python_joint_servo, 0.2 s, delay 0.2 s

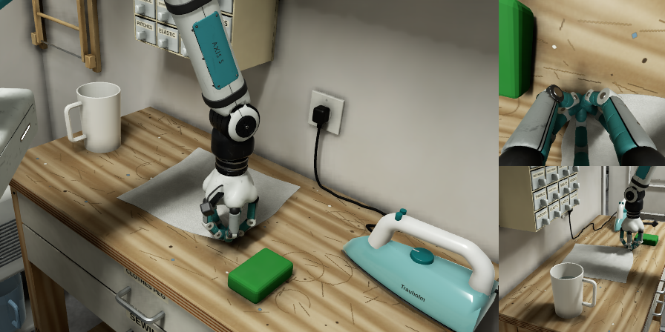R joints -29 50 107 1 23 -70, 490 236 22, 0 0 -100, -14 99 0, 4, tips 0 -10 142, 6 -2 140, 6 7 142, -7 8 142, -6 -2 141. Torso joints 847. Camera 412 -636 676, 11 86 -49, 99 -9 7
arm.servo_j([-0.499, 0.871, 1.871, 0.010, 0.398, -1.225])
arm.gripper.move(0.004)
arm.move_thumb(0.000, -0.010, 0.142)
arm.move_index(0.006, -0.002, 0.140)
arm.move_middle(0.006, 0.007, 0.142)
arm.move_ring(-0.007, 0.008, 0.142)
arm.move_little(-0.006, -0.002, 0.141)
torso.move(0.847)

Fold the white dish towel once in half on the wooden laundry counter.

arm.servo_j([-0.533, 0.801, 1.912, 0.010, 0.428, -1.191])
arm.gripper.move(0.022)
arm.move_thumb(0.000, 0.011, 0.125)
arm.move_index(-0.022, 0.008, 0.113)
arm.move_middle(-0.014, -0.019, 0.112)
arm.move_ring(0.013, -0.018, 0.112)
arm.move_little(0.023, 0.007, 0.112)
